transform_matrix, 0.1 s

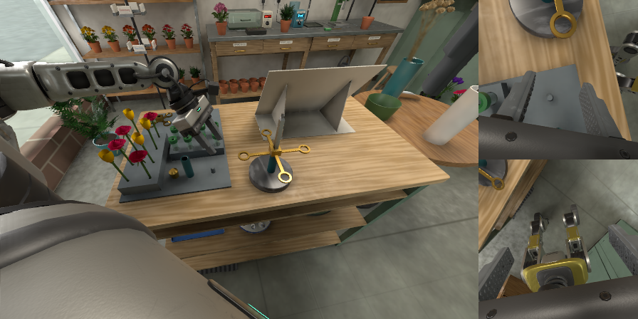R 327 -96 422, 0 0 -100, 0 -100 0, 110. L 391 283 150, 13 -47 -87, -97 -25 0, 52. Base. Head 30 48. Camera 108 39 485, 58 33 -74, 50 -87 0
right matrix: 1.000 -0.001 0.000 0.327 -0.001 -1.000 0.002 -0.096 0.000 -0.002 -1.000 0.422; gripper: 0.110
left matrix: 0.221 -0.967 0.127 0.391 -0.846 -0.255 -0.468 0.283 0.485 -0.004 -0.875 0.150; gripper: 0.052
base: 0.000 0.000 0.000
head: 0.523 0.838

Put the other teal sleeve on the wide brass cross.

right matrix: 1.000 -0.001 0.000 0.327 -0.001 -1.000 0.001 -0.096 0.000 -0.001 -1.000 0.422
left matrix: 0.085 -0.995 0.051 0.366 -0.866 -0.099 -0.490 0.331 0.493 -0.003 -0.870 0.137
